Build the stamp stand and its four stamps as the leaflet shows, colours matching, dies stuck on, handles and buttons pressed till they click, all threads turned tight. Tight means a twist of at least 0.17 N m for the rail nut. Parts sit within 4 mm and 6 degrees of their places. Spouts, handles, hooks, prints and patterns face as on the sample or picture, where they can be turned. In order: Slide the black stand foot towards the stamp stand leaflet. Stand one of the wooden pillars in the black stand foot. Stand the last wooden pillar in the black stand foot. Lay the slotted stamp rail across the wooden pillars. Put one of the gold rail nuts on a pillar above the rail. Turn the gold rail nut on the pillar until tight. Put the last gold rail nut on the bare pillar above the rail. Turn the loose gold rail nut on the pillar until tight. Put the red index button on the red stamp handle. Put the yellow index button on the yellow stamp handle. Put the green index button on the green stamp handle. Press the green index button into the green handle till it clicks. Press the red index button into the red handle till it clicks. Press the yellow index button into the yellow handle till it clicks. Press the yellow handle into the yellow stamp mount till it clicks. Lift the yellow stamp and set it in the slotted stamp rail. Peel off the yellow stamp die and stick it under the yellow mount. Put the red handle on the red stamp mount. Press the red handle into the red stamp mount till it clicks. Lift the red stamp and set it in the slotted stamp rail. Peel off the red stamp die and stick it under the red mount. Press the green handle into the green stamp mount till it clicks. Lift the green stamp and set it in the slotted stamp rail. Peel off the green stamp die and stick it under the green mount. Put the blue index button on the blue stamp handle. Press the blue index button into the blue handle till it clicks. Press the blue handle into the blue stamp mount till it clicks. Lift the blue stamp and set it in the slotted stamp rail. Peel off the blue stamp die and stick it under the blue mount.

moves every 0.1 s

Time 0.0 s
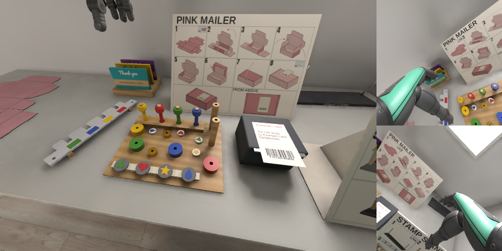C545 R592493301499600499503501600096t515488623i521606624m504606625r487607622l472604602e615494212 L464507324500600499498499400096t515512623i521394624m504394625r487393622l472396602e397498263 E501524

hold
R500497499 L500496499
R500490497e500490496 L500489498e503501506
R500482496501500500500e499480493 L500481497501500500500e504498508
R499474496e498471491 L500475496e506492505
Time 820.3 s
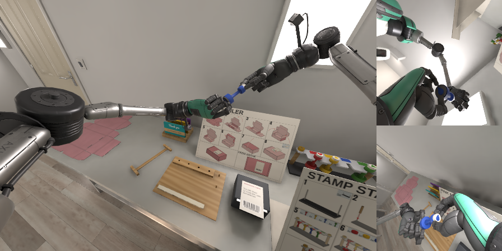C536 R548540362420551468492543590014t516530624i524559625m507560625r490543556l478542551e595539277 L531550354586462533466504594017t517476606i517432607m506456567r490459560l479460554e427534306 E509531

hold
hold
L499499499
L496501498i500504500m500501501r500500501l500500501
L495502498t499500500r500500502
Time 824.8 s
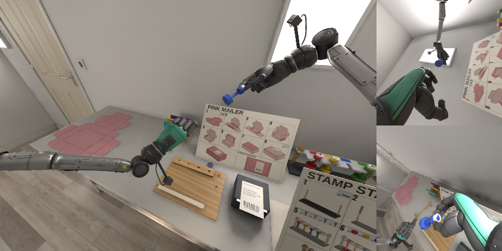C536 R547541362420551468491543590014t515530624i523559625m507560625r490543556l478542551e595539277 L496576349539516591434574515028t516483607i516423607m506457575r490460566l479461560e390546284 E509531

L487509500485490497500
L488509500485490497500
Rt502519494i500496499 L489509500485489496500
L491508500486489496500
L494508501486489497500
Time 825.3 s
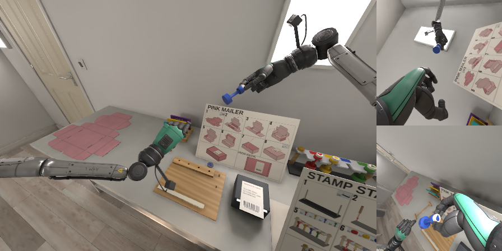C536 R547540362420551468491543590015t515529624i524559625m508560625r490543556l478542551e595539277 L490581349524538589439577483028t516483607i516423607m506457575r490460566l479461560e388547282 E509531

L497508501486489497500
L501508501486489496500e510498511
L505508501486488495500
L508508501486488495500
L509507500488490496500
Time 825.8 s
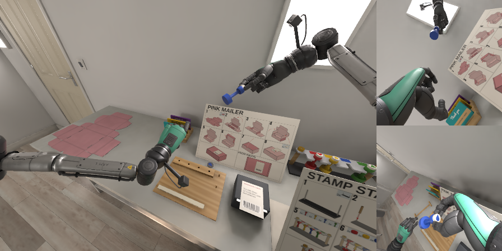C536 R547541362420551468491543590015t515530624i524559625m509560625r490543556l478542551e595539277 L490587350510559580451573452028t516483607i516423607m506457575r490460566l479461560e393547288 E509531

L505503500494494498500
hold
hold
hold
Rt503519494i499497499 L500500500
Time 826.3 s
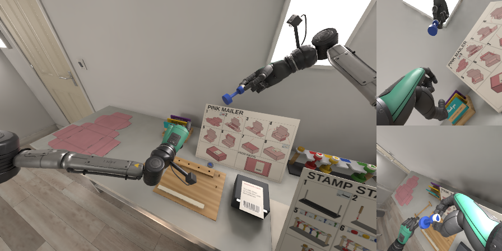C536 R547541362420551468491543590015t515530624i524559625m509560625r490543556l478542551e595539277 L491588350507563577455571446028t516483607i516423607m506457575r490460566l479461560e396548290 E509531

hold
L502501500498498499500
L506504501493494497500
L509506501489490496500
L511507502487488496500
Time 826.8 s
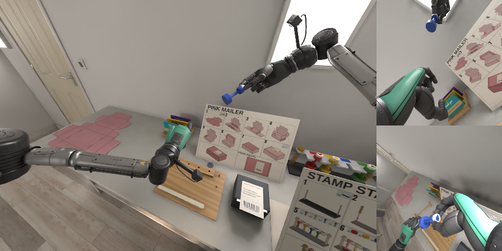C536 R547540362420551468491543590015t517530624i524559625m508560625r490543556l478542551e595539277 L493589350503570572462567436028t516483607i516423607m506457575r490460566l479461560e400549293 E509531

L511508502487487495500e523503515
L510508501487487495500e524502514
L510508501487488495500
L510508501487488495500
L510508502486488496500
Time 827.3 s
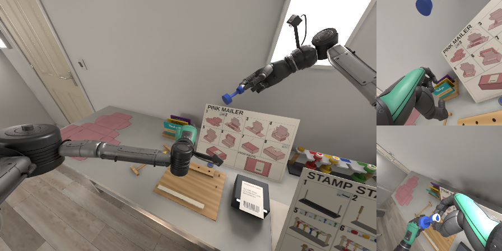C536 R547541362420551468491543590015t517530624i524559625m508560625r490543556l478542551e595539277 L498595350496585553485552416028t516483607i516423607m506457575r490460566l479461560e412551299 E509531

L510507502486488496500
L510508502487487495500
L509508502487487495500
L509508502487488495500
L509508502487488495500e520503505
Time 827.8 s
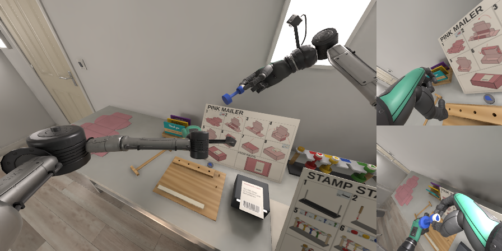C536 R547541362420551468491543590015t517530624i524559625m508560625r490543556l478542551e595539277 L503599351494595529509530405028t516483607i516423607m506457575r490460566l479461560e423555303 E509531

L509509502487488495500
L509508502487488496500
L510510502488488496500
L511512503490487496500
L513516504492486496500
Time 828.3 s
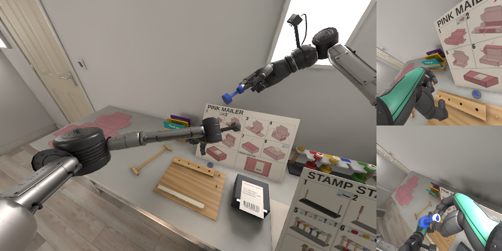C536 R547540362420551468491543590015t517530624i524559625m508560625r490543556l478542551e595539277 L509605351498600506532507405028t516483607i516423607m506457575r490460566l479461560e434558304 E509531

L515521504494484497500
L518526505496483498500
L520529506499482499500
L521530507500482500500
L522531506500482500500e549501490
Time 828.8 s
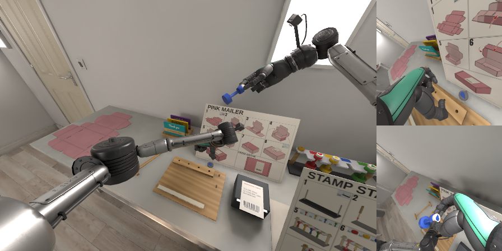C536 R547540362420551468491543590015t517530624i524559625m508560625r490543556l478542551e595539277 L518619354500600499560499420028t516483607i516423607m506457575r490460566l479461560e454564301 E509531

L519530505501484500500e547496489
L513527504502488500500
L507524503501493500500
L502519501
L500512500
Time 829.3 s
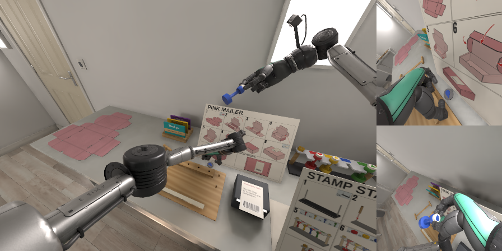C536 R547541362420551468491543590015t517530624i524559625m508560625r490543556l478542551e595539277 L525632356500600500573500432028t516483607i516423607m506457575r490460566l479461560e472565295 E509531

L499505500
L500501500
hold
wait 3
L500504500500499500500
L500509500
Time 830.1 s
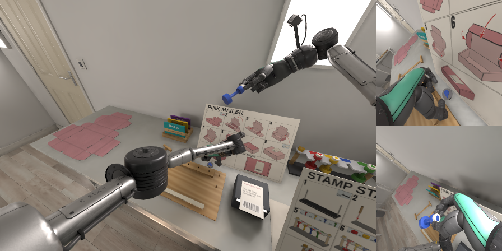C536 R547541362420551468491543590015t517530624i524559625m508560625r490543556l478542551e595539277 L525634356500600500573500432028t516483607i516423607m506457575r490460566l479461560e473565295 E509531

L500515500500498500500
L500519500500497500500
L500517500
L500512500500499500500
Rt500519494m497484491 L500508500
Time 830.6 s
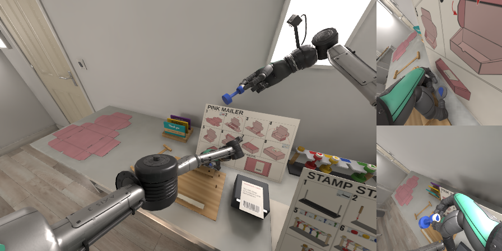C536 R547541362420551468491543590015t517530624i524559625m508560625r490543556l478542551e595539277 L524643356500600500576500435028t516483607i516423607m506457575r490460566l479461560e479567290 E509531

L500506500
hold
hold
hold
hold
L500501500
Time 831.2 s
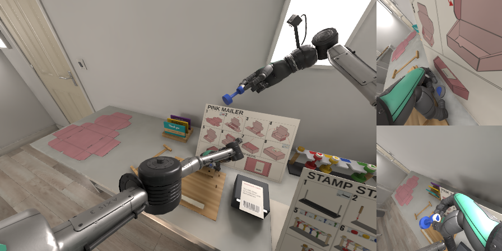C536 R547541362420551468491543590015t516530624i524559625m508560625r490543556l478542551e595539277 L525644356500600500576500435028t516483607i516423607m506457575r490460566l479461560e481568289 E509531

L500502500
L500502499
Li500500501
Lt500501500
hold
Lt501501500
hold
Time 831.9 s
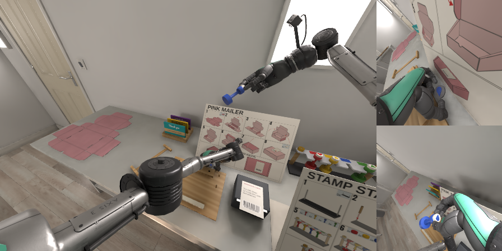C536 R547540362420551468491543590015t516530624i524559625m508560625r490543556l478542551e595539277 L525644356500600500576500435028t516483607i516423607m506457575r490460566l479461560e481567289 E509531

hold
L499500500t501501500
L498499500
L498498500
hold
hold
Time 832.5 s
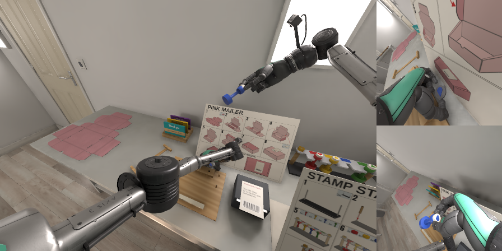C536 R547541362420551468491543590015t516530624i524559625m508560625r490543556l478542551e595539277 L524644356500600500576500435028t517483607i516423608m506457575r490460566l479461560e479568289 E509531

hold
Lt500495500i501505500
hold
Lt500495500i500505500
Li500505500
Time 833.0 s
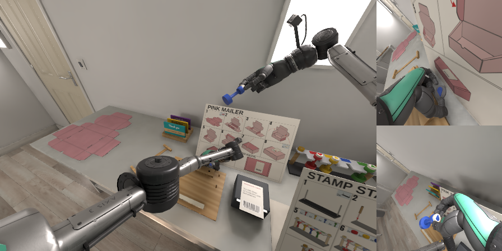C536 R547541362420551468491543590015t516530624i524559625m508560625r490543556l478542551e595539277 L524644356500600500576500435021t516478607i517429608m506457575r490460566l479461560e479568289 E509531

Lt500498500i500505500
Li501505500
Lt501497500i501505500
Lt500499499i500502499m500500499l500500499
Lt500497499i500503498m500500497r500500498l500500498
Lr500500497l500500497
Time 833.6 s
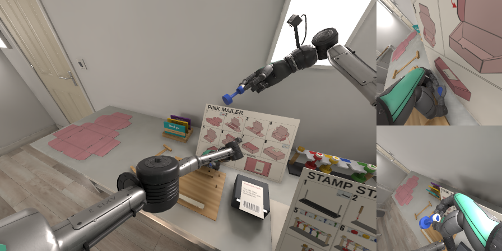C536 R547540362420551468491543590015t516530624i524559625m508560625r490543556l478542551e595539277 L524644356500600500576500435017t517476607i517433608m507456573r490460565l479461558e479568290 E509531

Lt501496499i501505499m500500497
L500501500m500500497r500500497l501500498
Li501506498m500500497r500500497l501499498
L500501500t500496498m500500497l501499498
Lm500500497r500500497l500500498
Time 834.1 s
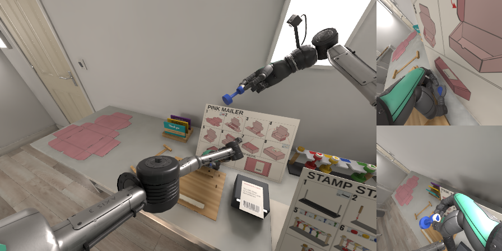C536 R547540362420551468491543590015t516530624i524559625m508560625r490543556l478542551e595539277 L524644356500600500576500435016t517476607i517433608m507456568r490460561l479460555e480568290 E509531

L500499500m500500497l500500498
L500496500m500500497r500499497l500500498
L500493500
L499491500m500499498l500499498
L500492500m500499498r499499498
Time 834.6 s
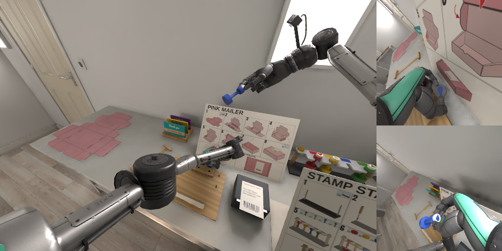C536 R547541362420551468491543590015t516530624i524559625m508560625r490543556l478542551e595539277 L524641356500600500576500435016t517476607i517432608m507456564r491459557l479459552e478567291 E509531

hold
hold
hold
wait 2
R499499499498501502500 L500493499
R499498498497502504500 L500485499
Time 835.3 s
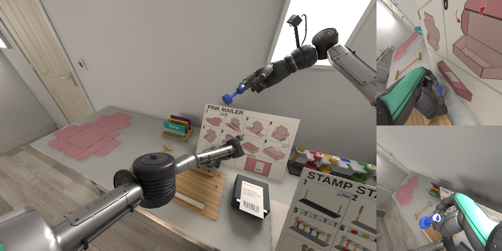C536 R547540362419550468491544589015t516530624i524559625m508560625r490543556l478542551e595539277 L524640356500600500576500435017t517476607i517432608m507455563r490458556l478459551e477567292 E509531

R499496496494503507500 L499472500500501499500
R498494493492505509500 L497463499500502499500e476487518
R497492492490506511500 L492461498500507500500
R497492491490506513500 L486465495499513500500
R497493491489506514500t502519494m498485492 L482468494499517500500
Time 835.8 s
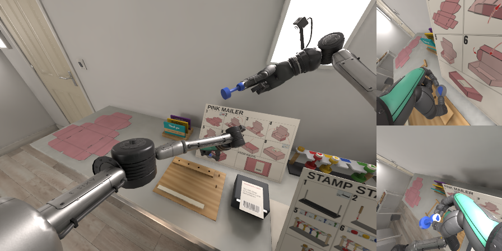C536 R545537358410530470490555583015t516530624i524559625m508560625r490543556l478542551e598543274 L521623355501600500569499427017t517476607i517432608m507455563r490458556l478459551e462562300 E509531

R497492491489507514500 L480470493500518500500
R496492491489506513500 L480471493500518500500
R496492491489506513500e510510488 L480470494499517499500
R496493491489506513500e511509487 L479468497498513497500
R497493490489507513500 L478464500496508495500e465484502
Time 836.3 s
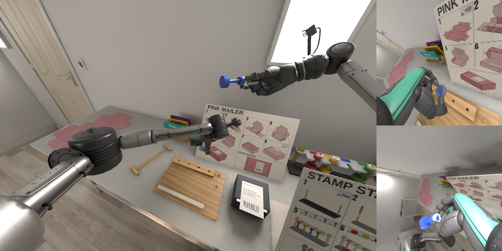C536 R543532354403502478485568572015t516530624i524559625m507560625r490543556l478542551e603549268 L511607352503600499544498410017t517476607i517432608m507455563r490458556l478459551e439557305 E509531

R496492490489506514500 L477459504494502493500e470483501
R496492490489506514500 L477454507493496490500e474483500
R495494491489506513500 L476453509491492488500
R495492490489506513500 L475450511491490488500
R495492490489506513500 L476450511491490488500
